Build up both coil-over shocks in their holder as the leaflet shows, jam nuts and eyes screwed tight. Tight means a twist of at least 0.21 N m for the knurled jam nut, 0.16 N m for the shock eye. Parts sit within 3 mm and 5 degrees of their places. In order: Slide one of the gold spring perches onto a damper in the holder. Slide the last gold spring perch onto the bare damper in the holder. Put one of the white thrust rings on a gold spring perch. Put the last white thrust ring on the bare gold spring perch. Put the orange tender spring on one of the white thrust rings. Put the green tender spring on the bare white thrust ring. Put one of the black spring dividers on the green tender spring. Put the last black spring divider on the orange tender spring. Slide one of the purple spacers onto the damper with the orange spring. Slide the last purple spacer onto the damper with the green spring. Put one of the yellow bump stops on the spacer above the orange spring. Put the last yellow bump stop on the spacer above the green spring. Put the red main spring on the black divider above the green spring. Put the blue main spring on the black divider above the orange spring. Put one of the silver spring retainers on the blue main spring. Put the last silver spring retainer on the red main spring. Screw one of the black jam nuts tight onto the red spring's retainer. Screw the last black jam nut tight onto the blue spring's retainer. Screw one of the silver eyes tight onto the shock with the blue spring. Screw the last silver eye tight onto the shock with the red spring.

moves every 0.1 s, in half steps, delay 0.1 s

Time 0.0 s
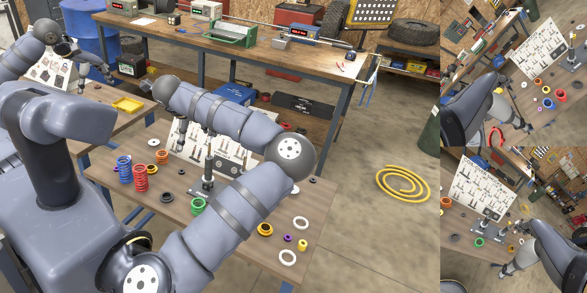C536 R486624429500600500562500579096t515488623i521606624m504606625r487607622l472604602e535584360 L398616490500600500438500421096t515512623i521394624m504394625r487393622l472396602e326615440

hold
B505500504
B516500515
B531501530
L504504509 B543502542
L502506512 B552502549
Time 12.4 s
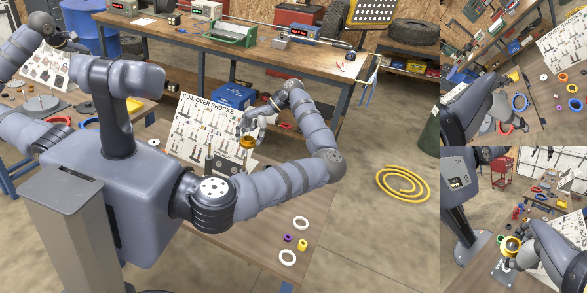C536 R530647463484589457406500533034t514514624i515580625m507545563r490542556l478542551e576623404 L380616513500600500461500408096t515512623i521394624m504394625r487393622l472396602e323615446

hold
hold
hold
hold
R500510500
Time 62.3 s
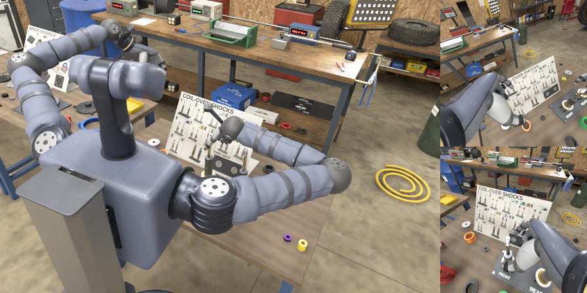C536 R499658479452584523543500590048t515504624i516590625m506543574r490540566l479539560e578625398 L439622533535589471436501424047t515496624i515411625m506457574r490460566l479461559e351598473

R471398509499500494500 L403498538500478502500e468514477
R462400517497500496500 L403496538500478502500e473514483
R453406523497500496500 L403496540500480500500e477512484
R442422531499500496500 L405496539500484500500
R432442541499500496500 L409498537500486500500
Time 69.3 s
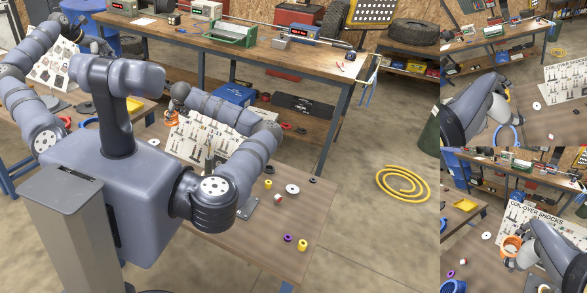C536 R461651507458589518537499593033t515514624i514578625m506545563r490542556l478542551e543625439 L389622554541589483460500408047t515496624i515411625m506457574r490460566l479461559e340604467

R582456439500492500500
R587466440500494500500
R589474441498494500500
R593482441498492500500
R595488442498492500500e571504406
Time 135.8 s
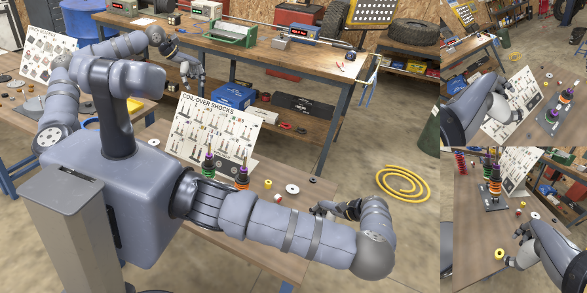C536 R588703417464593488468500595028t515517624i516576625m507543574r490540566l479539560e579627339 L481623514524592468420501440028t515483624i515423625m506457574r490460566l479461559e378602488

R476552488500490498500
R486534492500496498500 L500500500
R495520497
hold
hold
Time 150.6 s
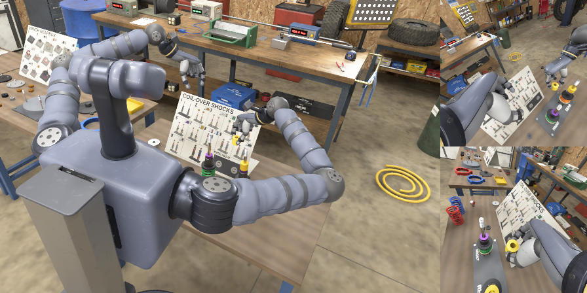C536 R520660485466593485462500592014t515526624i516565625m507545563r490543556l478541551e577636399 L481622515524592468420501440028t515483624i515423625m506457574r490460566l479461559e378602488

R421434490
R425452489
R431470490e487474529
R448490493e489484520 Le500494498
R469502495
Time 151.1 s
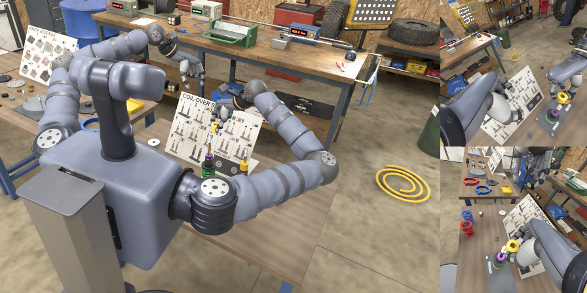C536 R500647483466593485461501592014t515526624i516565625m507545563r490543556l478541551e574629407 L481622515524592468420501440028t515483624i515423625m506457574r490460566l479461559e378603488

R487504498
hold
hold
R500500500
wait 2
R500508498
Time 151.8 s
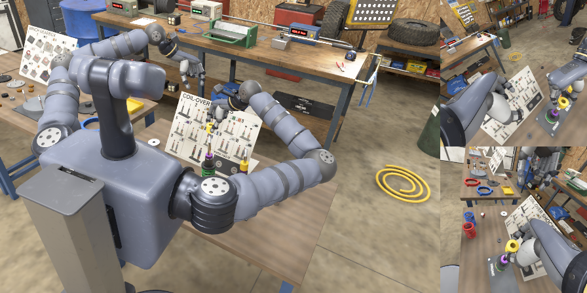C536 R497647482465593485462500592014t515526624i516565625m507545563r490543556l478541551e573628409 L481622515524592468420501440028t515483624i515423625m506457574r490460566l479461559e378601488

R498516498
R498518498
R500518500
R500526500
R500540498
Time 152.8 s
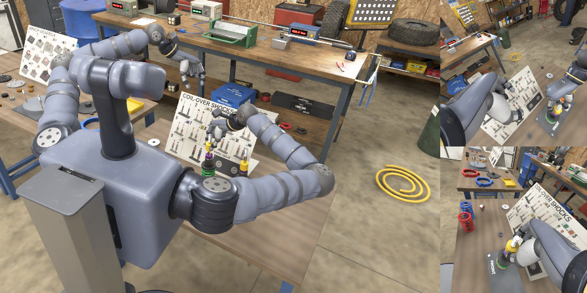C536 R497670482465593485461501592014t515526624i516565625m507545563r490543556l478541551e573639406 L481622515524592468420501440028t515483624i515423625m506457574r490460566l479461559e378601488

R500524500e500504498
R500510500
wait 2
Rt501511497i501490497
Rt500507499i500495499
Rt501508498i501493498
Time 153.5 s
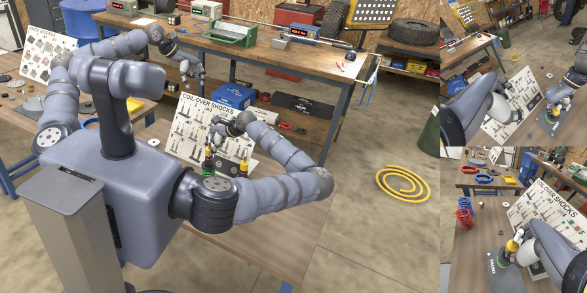C536 R497674482465593485462500592014t515526624i515565625m507545563r490543556l478541551e573641405 L481622515524592468420501440028t515483624i515423625m506457574r490460566l479461559e378601488

Rt501510498i501491498
Rt501511497i502489497
Rt501507499i501494499
Rt500502500i500498500
Rt500499500i500501500
Rt500498500i500502500
Rt500497500i500503500
Rt500496500i500504500
Rt500494500i500507500m500499505r500499502l500499501
Rm500498507r500498506l500498505
Rm500498508r500498506l500499504
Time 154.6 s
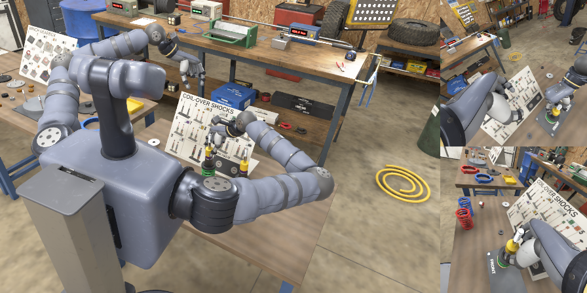C536 R497675482465593485462501592023t515521624i516572625m507545564r490542557l478541551e573641405 L481622515524592468420501440028t515483624i515423625m506457574r490460566l479461559e378601488

Rm499500506r500500502
Rm499501504r500500502l501500502
Rr500500502
Rm500500501l500500502
Rm500500501r500500502l500500502
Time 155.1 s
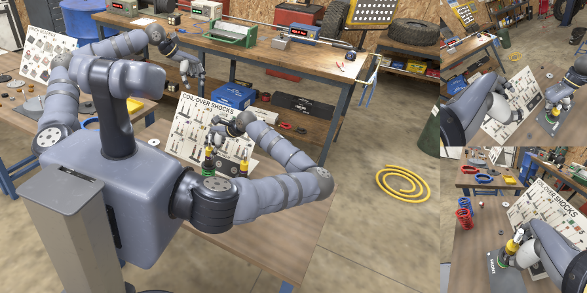C536 R497675482465593485462500592027t515518624i516575625m506544573r490541563l479540557e573641405 L481622515524592468420501440028t515483624i515423625m506457574r490460566l479461559e378601488

Rr500500502
R500498500t500496500i500504500 L498500500
R506490501t500487500i500513500r500500501l501500501 L491502504
R513478506t500487500i500513500 L480502512
R522458508l500499501 L459504522
R526436510 L439506531
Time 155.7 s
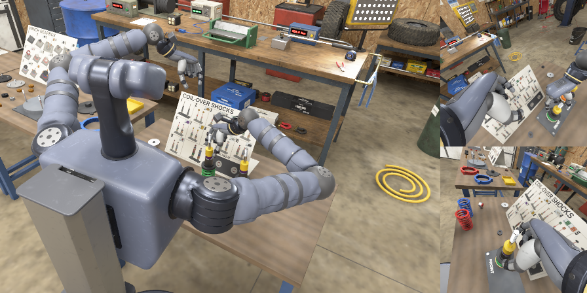C536 R499671483465593485462501592045t515506624i516588626m506544574r490541566l479540559e573640405 L478622516524592469420501440028t515483624i515423625m506457574r490460566l479461559e376602488

R519416505 L421508536
R504402501 L409508539
R481404495e494450521 L405510539e452514484
R458414491e487450529 L405510539500500502500
R435440489e482462536 L407510537
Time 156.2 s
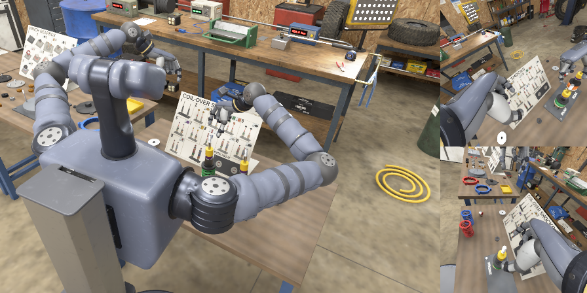C536 R500647483465593485462500592048t515504624i516589625m506544574r490541566l478539560e573630407 L455625527524592469420501440028t515483624i515423625m506457574r490460566l479461559e364607485

R419466488 L407514535
R406496488 L405516537
R401518491 L407518537
R404536495 L409520537
R410548496 L409520537e482508491
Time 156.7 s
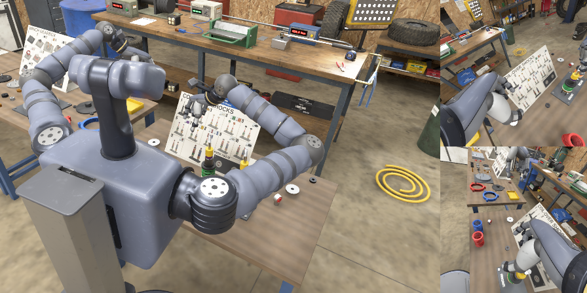C536 R475644481466593485461501592048t515504624i516589625m506544574r490541566l478539560e566624419 L429629537524592469420500440028t515483624i515423625m506457574r490460566l479461559e353612480

R414558497 L409520539e486504490
R418564496 L409520539
R420568498 L409520537
R425570499502502500500 L411516536
R429574501e449532533 L419514535
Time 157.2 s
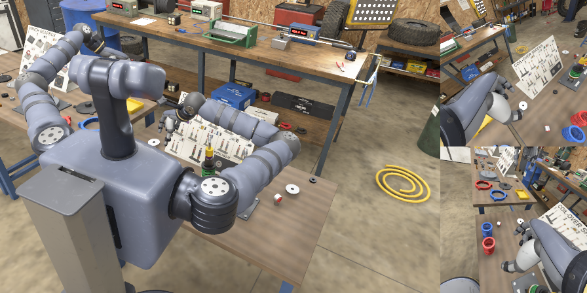C536 R452661480466593485462501592048t515504624i516589625m506544574r490541566l478539560e553630432 L403635548524592469420500440028t515483624i515423625m506457574r490460566l479461559e350615478

R431578502e448536530 L432512528
R435580501 L453508519498500502500
R439580501 L473502511
R448576503 L489500506
R460566501
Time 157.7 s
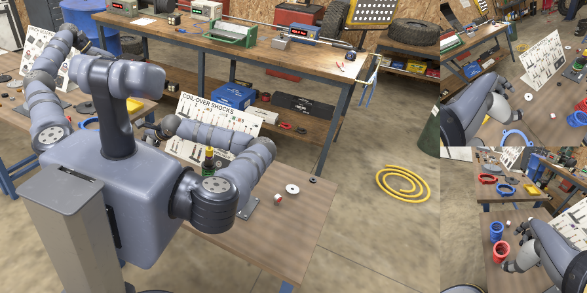C536 R434683481466593485462501592048t515504624i516589625m506544574r490541566l478539560e538641439 L389637554524592468420500440028t515483624i515423625m506457574r490460566l479461559e355614481

R476548500
R488530500
R496514501
hold
R500500500
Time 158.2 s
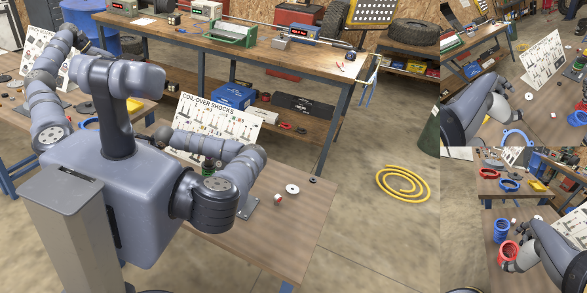C536 R429693481466593486462500593048t515504624i516589625m506544574r490541566l478539560e532649440 L389637554523592468420499440028t515483624i515423625m506457574r490460566l479461559e356614482

hold
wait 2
R502508500
R502518500
R500526500e501510496
R500530498500498502500t500505500i500496500e499512496
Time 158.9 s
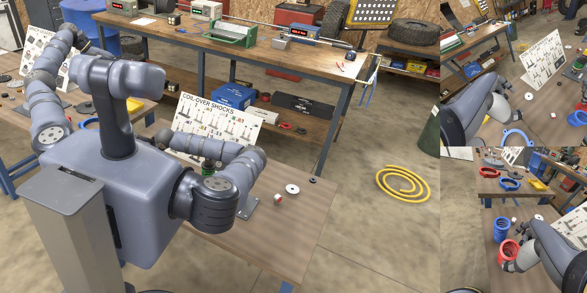C536 R429695481466593486462500593048t515504624i516589625m506544574r490541566l478539560e532650440 L389637554523592468420499440028t515483624i515423625m506457574r490460566l479461559e356614482

R500530498t500506500i500495500
R502524500t500501500i500499500
R502512500t500505500i500495500m500500499l501500499
Rt499501500i499498500m501500500l501500500
Rt500505500i500495500l500500499
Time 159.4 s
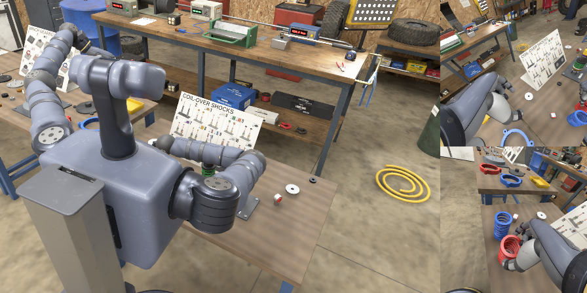C536 R429701481465593486461500592039t515510624i516584625m506544574r490541566l479539559e532653439 L389637554523592468420499440028t515483624i515423625m506457574r490460566l479461559e356614482

Rt500502500i500497500m500500501l500501500
Rt500504500i500495500
Rt500504500i500495500
Rt500504500i500501500
Rt500502500i500497500m500500499
Rt501507499i501490499m500500497r500500498l500500498
Rt501513499i501484498r500500497
Rm500500497r500500497l501500497
Rt501515498i501484498m500500497r500500497
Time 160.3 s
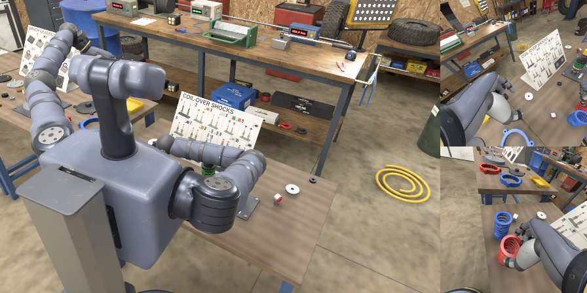C536 R429701481465593486461500592032t515515624i515579625m506544572r490541563l479540558e532653439 L389637554523592468420499440028t515483624i515423625m506457574r490460566l479461559e356614482

Rm500500497r500500497l501500498
Rm500500497r500500497l500500498
Rm500500497r500500497l500500498
hold
R500498500m500500497r500501497l500501498
R500488500
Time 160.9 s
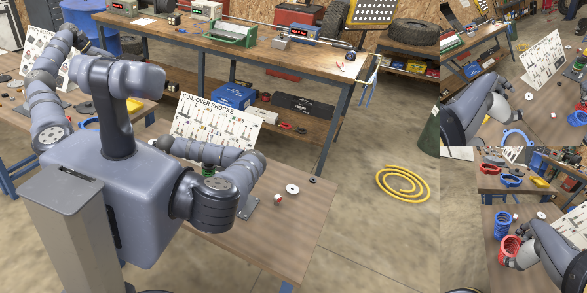C536 R429701481465593486461500592032t515515624i515579626m506544567r490540559l479540554e532653439 L389637554523592468420499440028t515483624i515423625m506457574r490460566l479461559e356614482

R502472500m500500497l500501498
R512444500
R524420500t500515498m500501499r499501499l500501499
R535406500e533438502
R543400500
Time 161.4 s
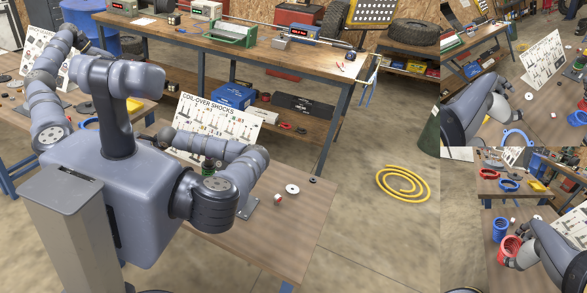C536 R432690481465593486461500592032t515515624i515579626m506544563r490542556l478541551e535648439 L389637554523592468420499440028t515483624i515423625m506457574r490460566l479461559e356614482

R549398501
R555402500
R557404500
R559406502
R563408501e542446474
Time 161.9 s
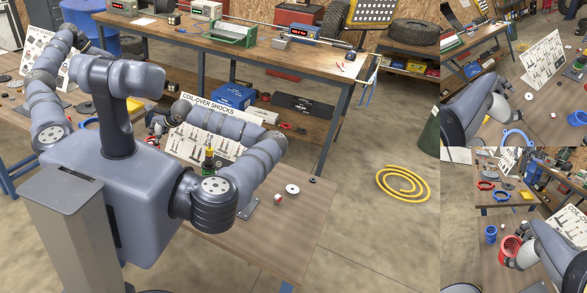C536 R445664481465593486462499592032t514515624i515579626m506545563r490542556l478542551e547632436 L389637554523592468420499440028t515483624i515423625m506457574r490460566l479461559e356614482

R567412500
R571414501
R575418501
R579422500
R584428501
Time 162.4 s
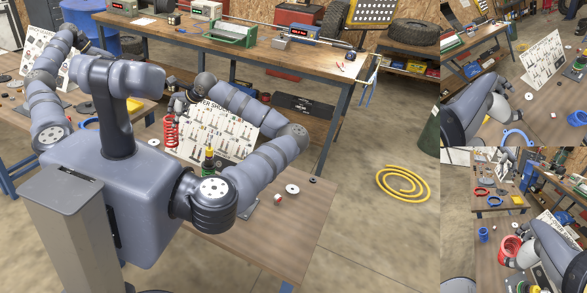C536 R464640482465593486461499592032t514515624i515579626m506545563r490542556l478542551e558620427 L389637554523592468420499440028t515483624i515423625m506457574r490460566l479461559e356614482

R590436502
R594448502
R592468502e533492458
R584488501
R559504500t503515498r500501500
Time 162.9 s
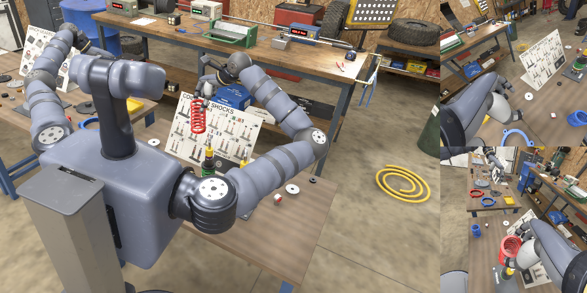C536 R489625482465592486461499592032t514515624i515579626m506545563r490542556l478542551e567617416 L389637554523592468420499440028t515483624i515423625m506457574r490460566l479461559e356614482

R532512498
R512508500500500498500
hold
hold
hold
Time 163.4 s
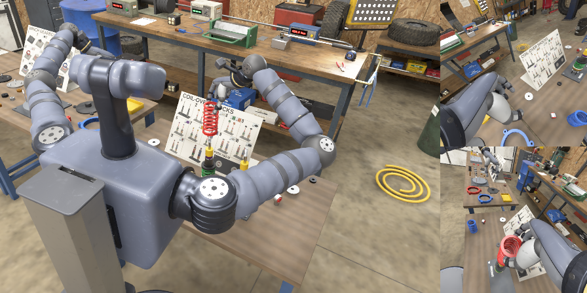C536 R498626482465593486461500592032t515515624i515578626m506545563r490543556l478542551e571619412 L389637554523592468420499440028t515483624i515423625m506457574r490460566l479461559e356614482

hold
R500508498t500515498
R498524498500500502500
R498548498
R500566498500500502500
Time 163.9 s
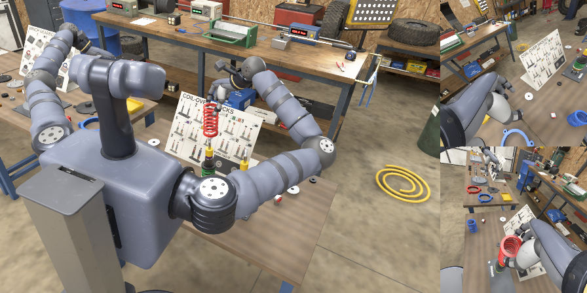C536 R497629482465593486461500592032t515515624i515578626m506545563r490543556l478542551e571620412 L389637554523592468420499440028t515483624i515423625m506457574r490460566l479461559e356614482

R502580500
R502584500
R500584498
R498580498e505534485
R500566498e504526487
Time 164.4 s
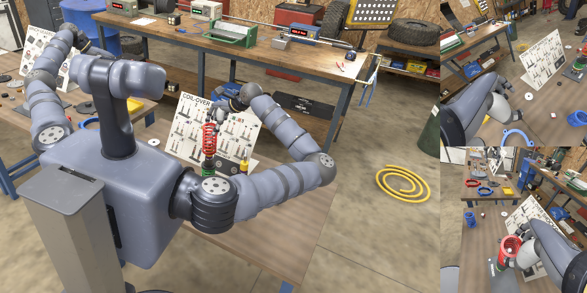C536 R497651482464592486461499592032t514515624i515578626m506545563r490543556l478542551e573632408 L389637554523592468420499440028t515483624i515423625m506457574r490460566l479461559e356614482

R500548500e503520491
R500530500
R500518498
R500514498
R502512498
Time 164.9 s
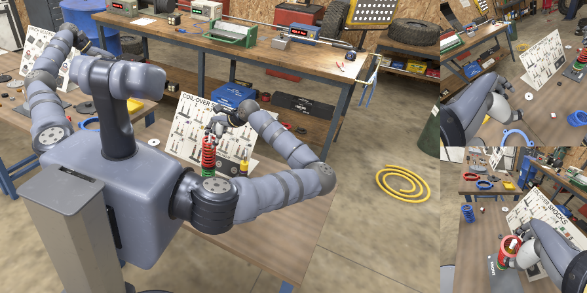C536 R497664482464592486461499592032t514515624i515578626m506545563r490543556l478542551e574637405 L389637554523592468420499440028t515483624i515423625m506457574r490460566l479461559e356614482

R502510500
R502510500498500500500
hold
hold
R502498500
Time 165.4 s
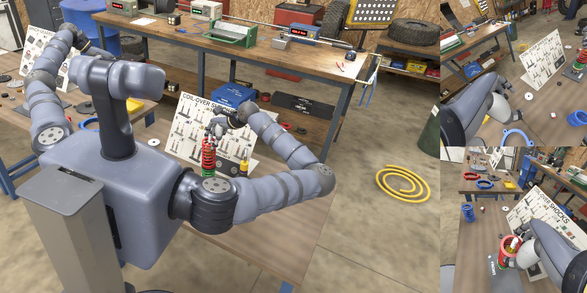C536 R497666482464592485461500592032t515515624i515578626m506545563r490543556l478542551e574638405 L389637554523592468420499440028t515483624i515423625m506457574r490460566l479461559e356614482

hold
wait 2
R500500500t500511499i501488499
Rt500504500i500496500
Rt500499500i500501500
Rt500498500i500502500
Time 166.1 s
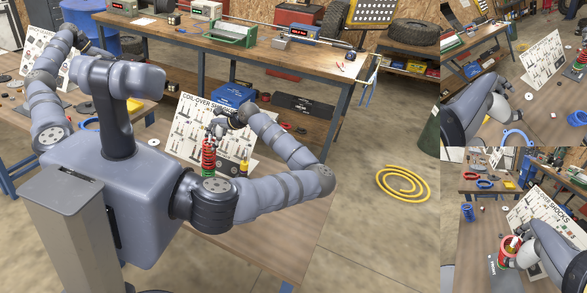C536 R497666482464592485461499592035t514513625i514580626m506545563r490543556l478542551e574638405 L389637554523592468420499440028t515483624i515423625m506457574r490460566l479461559e356614482

Rt500497500i500503500
Rt500496500i500504500
Rt500492500i500508500m500499505r500499502l501498502
Rt500494500m500498507r500498506l501497503
Rm500499507r500499504l500498506
Rm500500506
Ri501500500r500500502l501500503
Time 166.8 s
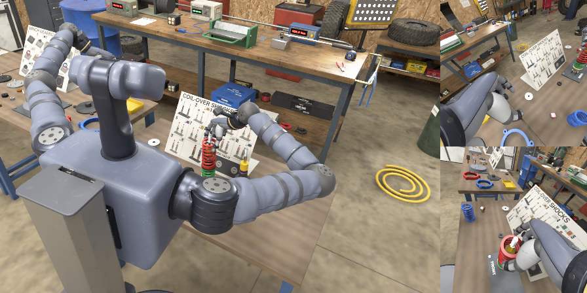C536 R497666482464592485461499592046t514505625i514589626m506543570r490541561l479539555e574638405 L389637554523592468420499440028t515483624i515423625m506457574r490460566l479461559e356614482

Rl501500502
Rm500500501r500500502
Rr500500502l500500502
Rr500500502
R500498500t501499500i500501500r500500502
R500488500
R500474500r500499501
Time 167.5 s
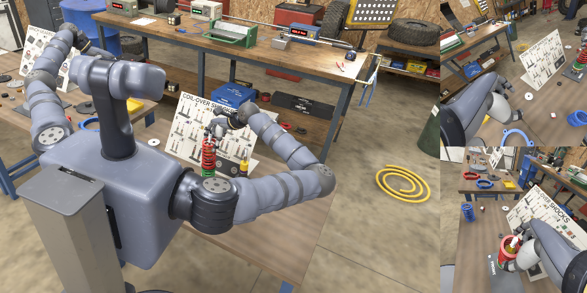C536 R497666482464592485461499592047t515504625i515589626m506543574r490541565l478539560e574638405 L389637554523592468420499440028t515483624i515423625m506457574r490460566l479461559e356614482

R498452502r500499501
R493434507
R480428522
R466436535
R448458548
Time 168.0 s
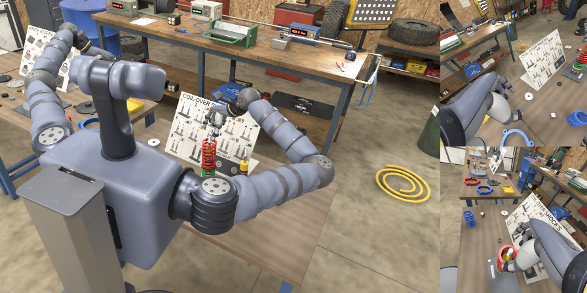C536 R494650485464592485461499592048t515504625i515589626m506543574r490540566l479539560e570631413 L389637554523592468420499440028t515483624i515423625m506457574r490460566l479461559e356614482

R430482553e451474566
R417508549
R412524544
R411538536
R412542528502502500500
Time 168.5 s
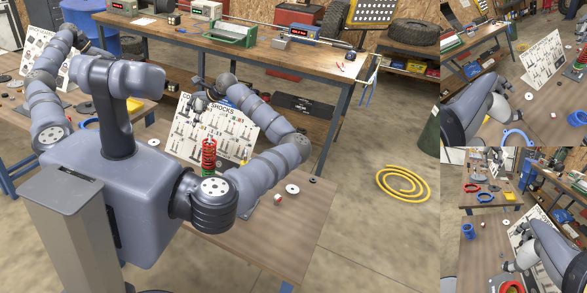C536 R476649497464592485461500592048t515504625i515589626m506543574r490540566l479539560e558628428 L389637554523592468420499440028t515483624i515423625m506457574r490460566l479461559e356614482

R410548520
R411550514
R410550506502500500500e445512532
R411552500
R412552495
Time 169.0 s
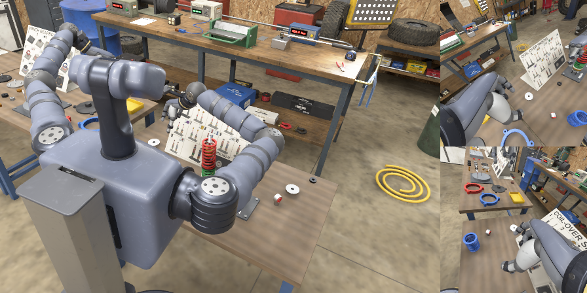C536 R451662503464592485461500592048t515504625i515589626m506543574r490540566l479539560e541632439 L389637554523592468420499440028t515483624i515423625m506457574r490460566l479461559e356614482

R413554489
R414552483e441516521
R415554479500500498500e438508519
R416554474e440514515
R422556471
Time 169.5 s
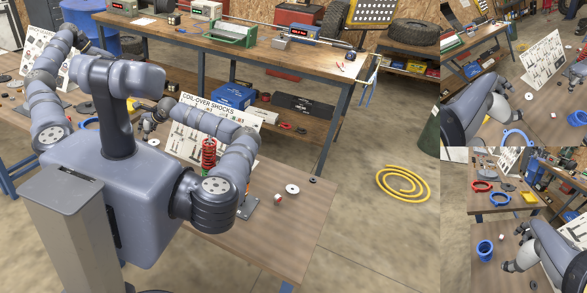C536 R427676500465593485461500592048t515504625i515589626m506543574r490540566l479539560e524637446 L389637554523592468420499440028t515483624i515423625m506457574r490460566l479461559e356614482

R434554471
R449550475
R471540483
R486528492
R497514496
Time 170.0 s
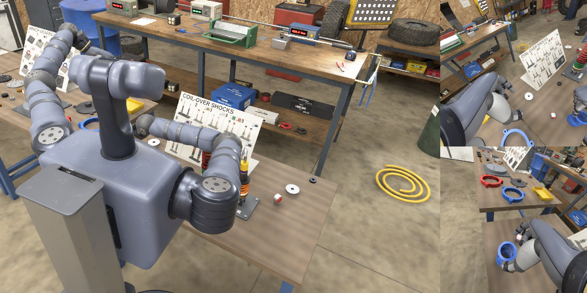C536 R410691493466593485461501592048t515504625i515589626m506543574r490540566l479539560e512644447 L389637554523592468420499440028t515483624i515423625m506457574r490460566l479461559e356614482

hold
hold
hold
hold
R500510500
R500520500502502500500e497522494
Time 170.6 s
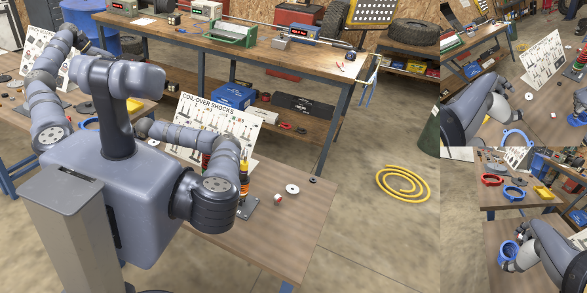C536 R410692492465593485461500592048t515504625i515589626m506543574r490540566l479539560e511645447 L389637554523592468420499440028t515483624i515423625m506457574r490460566l479461559e356614482

R500528500e496538489
R500530500t500503500i500498500
R502528502t500504500i500497500
R502524500
Rt500504500i500497500
